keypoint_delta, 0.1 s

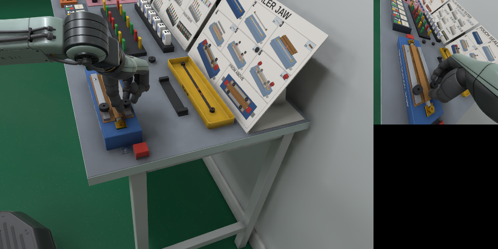R -120 486 600, 1 100 0, 39 -1 92, 26, tips 19 33 149, 31 78 150, 8 79 150, -13 48 79. Base. Camera 1361, 5 68 73, 100 -7 0

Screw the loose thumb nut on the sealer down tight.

R501500500515500500484501498t500500500i500500500m500500500r500501499 B500500500
